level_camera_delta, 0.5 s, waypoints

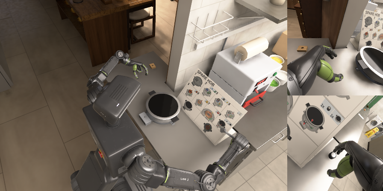R 572 1160 600, -4 100 1, 69 2 73, 63, tips 15 8 124, 23 86 125, 6 86 125, -10 40 66, -21 39 59. L 10 1095 1124, 38 67 -63, -85 -1 -53, 62, tips 15 -8 125, 23 -85 125, 6 -86 125, -10 -40 66, -22 -40 59. Base. Camera 1205, 2 76 65, 100 -2 0

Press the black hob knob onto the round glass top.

R521504522499499497499t500500500i500501500m500501500r500500500l500500500 L500500500t500501500i500500500m500500500l501500500 B500500500
